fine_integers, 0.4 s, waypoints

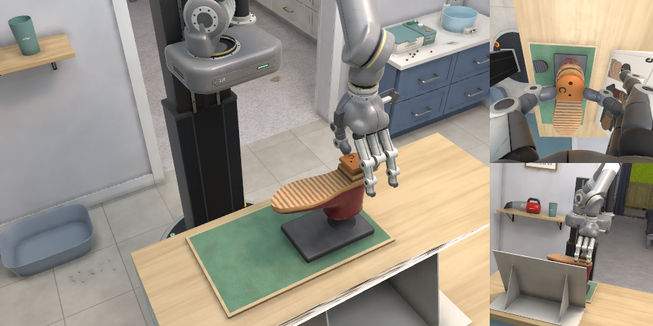R 546 105 220, 1 0 -100, 100 -6 1, 43, tips 0 -36 159, 30 95 176, 0 30 160, -30 95 176. Camera 1162 -502 909, -69 36 -63, 50 86 -5
54563,10499,21965,22832,21494,177,4306,0,-3637,15866,3034,9471,17588,0,2999,16049,-3034,9450,17613

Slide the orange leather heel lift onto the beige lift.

54586,10516,20953,22938,21519,27,2869,0,-2740,15464,3034,9481,17580,0,1497,15449,-3034,9411,17630
